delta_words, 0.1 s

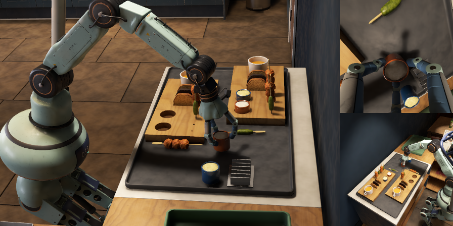R 102 964 1505, 22 97 -3, 34 -11 -93, 51, tips 0 -35 146, 29 16 146, -29 16 146. Base. Camera 1837, -4 50 87, 100 7 0

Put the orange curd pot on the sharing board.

R left 33 up 22 away 24 ccw 3 close 15t500508498i490494497m509496497 B500500500
